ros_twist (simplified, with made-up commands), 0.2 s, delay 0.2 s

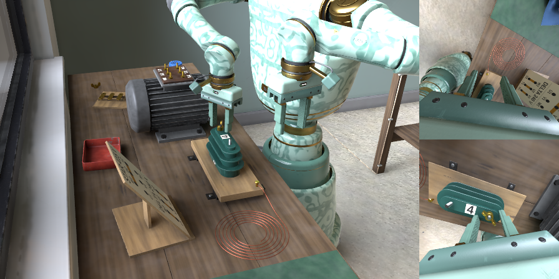R 400 123 136, 0 0 -100, 33 -94 0, 44. L 383 400 257, 0 0 -100, 100 1 0, 52. Base. Camera 966 1073 716, -42 -76 -49, -87 49 0

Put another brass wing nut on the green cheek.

right_twist: {linear: {x: 0.003, y: -0.006, z: 0.057}, angular: {x: 0.00, y: 0.00, z: 0.41}}
right_gripper: {position: 0.044}
left_twist: {linear: {x: 0.000, y: 0.000, z: 0.000}, angular: {x: 0.00, y: 0.00, z: 0.00}}
left_gripper: {position: 0.052}
cmd_vel: {linear: {x: 0.000, y: 0.000}, angular: {z: 0.00}}
